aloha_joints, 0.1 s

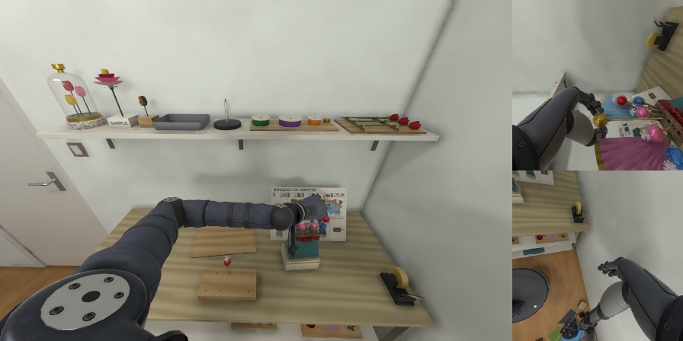R joints -46 83 60 131 86 -96 50, 331 -380 443, -41 11 -91, 88 -24 -42, 96, tips 15 -12 123, 21 106 124, 4 106 125, -13 107 122, -28 104 102. L joints 57 46 -73 110 4 -45 15, 639 137 381, 77 24 -58, -46 85 -26, 26, tips 15 -26 124, 24 -66 125, 6 -69 125, -10 -42 56, -22 -42 51. Torso joints 912. Base. Head 34 32. Camera 124 50 846, 71 48 -52, 56 -83 0
[1.001, 0.795, -1.277, 1.916, 0.064, -0.779, 0.268, 0.27, 0.015, -0.026, 0.124, 0.024, -0.066, 0.125, 0.006, -0.069, 0.125, -0.010, -0.042, 0.056, -0.022, -0.042, 0.051, -0.800, 1.454, 1.046, 2.294, 1.503, -1.674, 0.876, 1.00, 0.015, -0.012, 0.123, 0.021, 0.106, 0.124, 0.004, 0.106, 0.125, -0.013, 0.107, 0.122, -0.028, 0.104, 0.102, 0.912, 0.000, 0.000, 0.000, 0.596, 0.551]

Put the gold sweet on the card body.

[1.004, 0.794, -1.283, 1.878, 0.083, -0.744, 0.257, 0.12, 0.016, -0.046, 0.118, 0.023, -0.056, 0.122, 0.006, -0.060, 0.122, -0.011, -0.043, 0.056, -0.021, -0.041, 0.051, -0.800, 1.454, 1.046, 2.294, 1.503, -1.675, 0.875, 1.00, 0.015, -0.012, 0.123, 0.021, 0.106, 0.124, 0.004, 0.106, 0.125, -0.013, 0.107, 0.122, -0.028, 0.104, 0.102, 0.912, 0.000, 0.000, 0.000, 0.594, 0.551]
